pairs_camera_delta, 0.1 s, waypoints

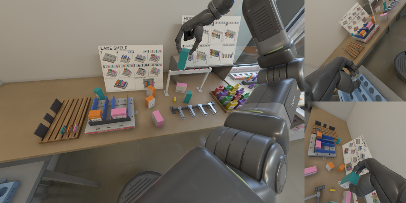R 144 -219 436, -2 67 74, -87 -39 32, 30, tips 14 24 124, 24 69 125, 6 69 125, -10 42 56, -22 41 51. L -501 254 154, -3 67 74, -17 72 -67, 16, tips 14 -31 124, 24 -62 125, 6 -62 125, -10 -40 66, -22 -39 60. Base. Head -36 45. Camera 510, 3 -68 -74

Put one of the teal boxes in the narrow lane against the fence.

R: position x=-78 y=+23 z=-24 rotation rx=+0.4 ry=-18.9 rz=-20.0 grip=-15 thumb thumb_x=+2 thumb_y=+12 thumb_z=-3 index index_x=-1 index_y=-6 index_z=-2 middle middle_x=+0 middle_y=-6 middle_z=-2 ring ring_x=+0 ring_y=+0 ring_z=+0 little little_x=+0 little_y=+0 little_z=+0 | L: position x=+0 y=+0 z=+0 grip=+1 thumb thumb_x=+0 thumb_y=+0 thumb_z=+0 middle middle_x=+0 middle_y=+0 middle_z=+0 ring ring_x=+0 ring_y=+0 ring_z=-1 little little_x=+0 little_y=+0 little_z=+0 | base forward=+0 left=+0 turn_left=+0.0 | head pan=+0.8 tilt=-0.6
